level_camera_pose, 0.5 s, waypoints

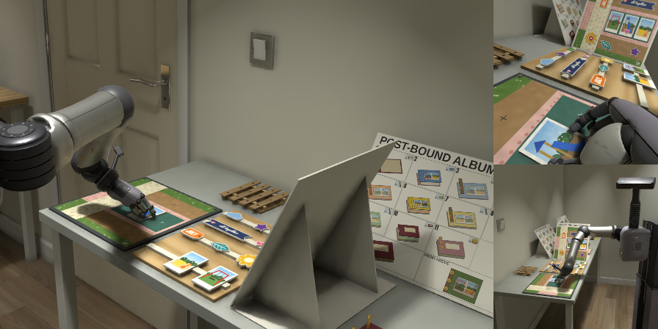R -235 689 1473, 40 82 41, 71 0 -70, 25, tips 14 12 104, 14 63 105, 5 37 55, -9 35 49. Base. Camera 1509, 1 35 94, 100 -3 0
R441672618540582541571500430025t500500500i500500500m500500500r500500500 B500500500

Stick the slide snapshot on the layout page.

R442668617540582541571500429042t499491500i499513500m500500507r500499506
